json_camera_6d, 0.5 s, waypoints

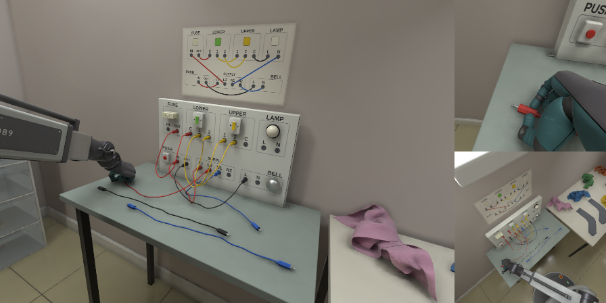R -459 125 895, -47 73 49, 66 -9 75, 0, tips 18 36 103, 19 58 103, 7 33 79, -8 29 72, -16 31 63. Base. Camera 1191, 8 -95 -29
{"arm": {"position": [-0.459, 0.125, 0.895], "rotation": [-0.592, -0.675, 0.440, 0.656, -0.086, 0.749], "gripper": 0.000, "thumb": [0.018, 0.036, 0.103], "index": [0.019, 0.058, 0.103], "middle": [0.007, 0.033, 0.079], "ring": [-0.008, 0.029, 0.072], "little": [-0.016, 0.031, 0.063]}, "base": [0.000, 0.000, 0.000]}

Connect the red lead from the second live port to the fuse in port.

{"arm": {"position": [-0.458, 0.109, 0.891], "rotation": [-0.582, -0.676, 0.452, 0.670, -0.084, 0.738], "gripper": 0.000, "thumb": [0.018, 0.038, 0.102], "index": [0.020, 0.055, 0.101], "middle": [0.007, 0.032, 0.072], "ring": [-0.008, 0.028, 0.065], "little": [-0.016, 0.030, 0.059]}, "base": [0.000, 0.000, 0.000]}
